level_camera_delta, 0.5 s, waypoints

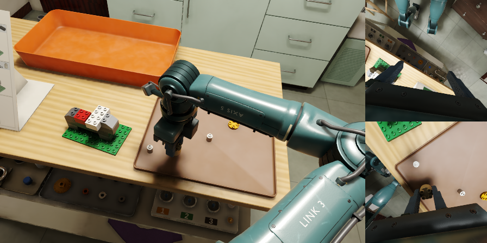R 16 523 348, 0 100 0, 49 0 87, 30. L -368 372 208, 0 100 0, -98 0 -19, 110. Base. Camera 589, 5 78 63, 100 -7 0

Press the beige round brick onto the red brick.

R406457535500493500470 L500500500 B500500500
